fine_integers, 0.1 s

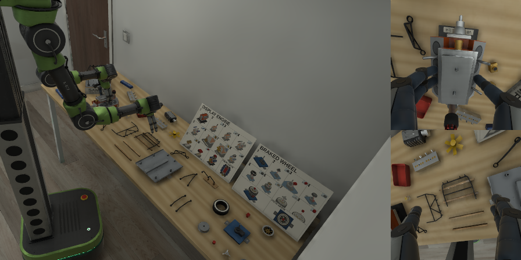R 545 -4 188, 17 22 -96, 15 -97 -20, 126, tips 0 -75 146, 12 74 147, -12 74 147. L 355 380 126, 0 0 -100, -38 93 0, 67, tips 0 43 145, 12 -41 146, -12 -41 146. Base. Camera 136 -1257 1153, 40 69 -60, 91 -39 16
54543,-402,18834,-29071,-2001,-2778,12610,0,-7486,14558,1152,7365,14673,-1151,7365,14673,35476,38021,12604,6022,-30783,53,6661,0,4255,14534,1151,-4100,14644,-1151,-4134,14630,0,0,0

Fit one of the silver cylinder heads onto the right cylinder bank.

54531,-384,18833,-29068,-2001,-2776,12610,0,-7483,14560,1151,7360,14675,-1152,7360,14675,35458,38056,13139,6023,-30775,57,6644,0,4234,14554,1152,-4122,14640,-1151,-4166,14629,-1,13,2
